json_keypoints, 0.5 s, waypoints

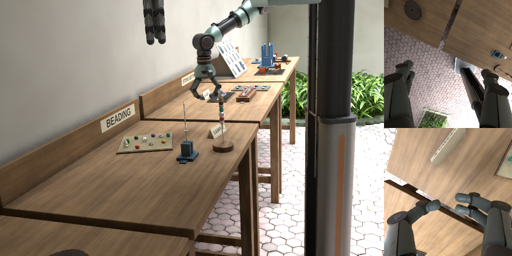R 253 -420 127, 0 0 -100, 97 26 0, 24, tips 0 -21 130, 12 20 131, -12 20 131. L 411 361 448, 0 0 -100, 0 -100 0, 126, tips 0 75 145, 12 -74 147, -12 -74 147. Base. Camera 381 1281 501, -3 -96 -28, -100 5 -7
{"right": {"points": [253.1, -420.0, 246.7, 231.5, -425.5, 126.7, 274.3, -413.9, 126.7], "thumb": [0.0, -21.4, 129.7], "index": [11.5, 20.0, 130.9], "middle": [-11.5, 20.0, 130.9]}, "left": {"points": [411.3, 361.2, 568.4, 411.0, 288.2, 448.4, 411.1, 434.3, 448.5], "thumb": [0.0, 75.2, 145.4], "index": [11.5, -74.1, 146.5], "middle": [-11.5, -74.1, 146.5]}, "base": [0.0, 0.0, 0.000]}

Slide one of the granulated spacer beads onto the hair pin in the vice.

{"right": {"points": [252.8, -421.9, 245.9, 231.0, -427.5, 126.0, 274.3, -415.8, 125.9], "thumb": [0.0, -22.2, 129.7], "index": [11.5, 20.3, 131.0], "middle": [-11.5, 20.3, 131.0]}, "left": {"points": [411.1, 358.9, 569.1, 411.0, 285.8, 449.1, 411.0, 431.9, 449.1]}, "base": [1.9, 10.0, 0.049]}
